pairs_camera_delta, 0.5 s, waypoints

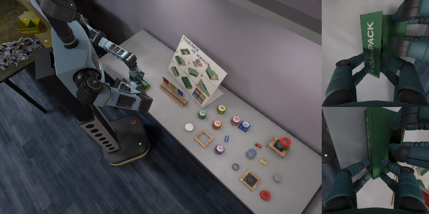R -160 -125 1462, 45 8 89, 58 -78 -23, 20, tips 19 -18 131, 19 18 131, -19 18 131, -19 -18 131. L -169 -210 1489, 13 43 89, -72 66 -21, 23, tips 19 20 131, 19 -19 131, -19 -19 131, -19 19 131. Base. Camera 1233, -8 -48 -87

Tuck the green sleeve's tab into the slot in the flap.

R: position x=+0 y=+2 z=+2 rotation rx=-0.3 ry=-0.1 rz=+0.2 grip=-1 thumb thumb_x=+0 thumb_y=+0 thumb_z=+0 index index_x=+0 index_y=+0 index_z=+1 middle middle_x=+0 middle_y=-3 middle_z=-1 ring ring_x=+0 ring_y=+0 ring_z=+0 | L: position x=-1 y=+2 z=+2 rotation rx=+0.8 ry=+0.9 rz=-0.6 grip=-1 thumb thumb_x=-1 thumb_y=+0 thumb_z=+0 index index_x=+0 index_y=+0 index_z=+0 middle middle_x=+0 middle_y=-1 middle_z=+0 ring ring_x=+0 ring_y=+0 ring_z=+0 | base forward=+0 left=+0 turn_left=+0.0
